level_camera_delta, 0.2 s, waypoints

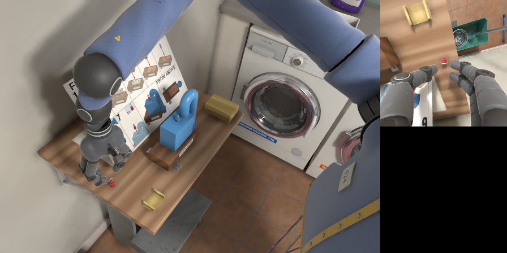R -167 760 483, 1 100 0, -79 1 -62, 25, tips 0 -24 177, 15 23 178, -15 23 178. Camera 828, 6 75 66, 100 -8 0

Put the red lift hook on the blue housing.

R500516500500500500499t500500500i500500500m500500500
